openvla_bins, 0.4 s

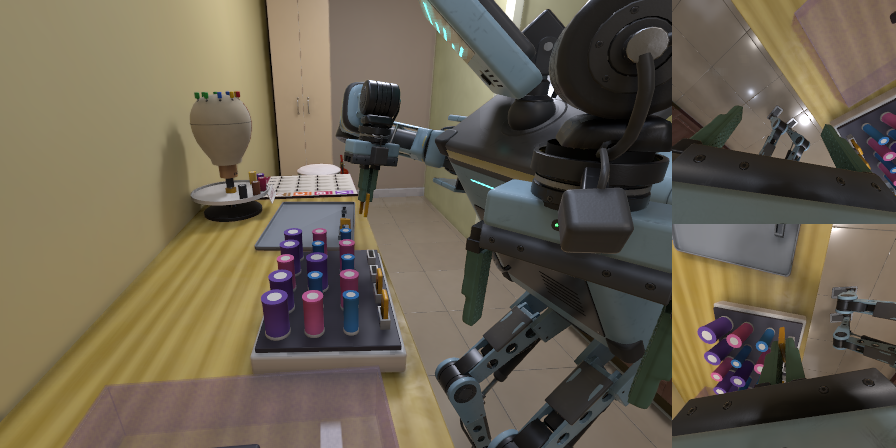R 67 -64 772, -11 95 28, 92 -1 39, 7. L 169 95 273, 2 93 37, -69 -26 68, 110. Base. Camera 414, -2 -93 -38

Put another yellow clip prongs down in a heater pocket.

136 157 63 120 176 151 0 128 128 128 128 128 128 255 128 128 128
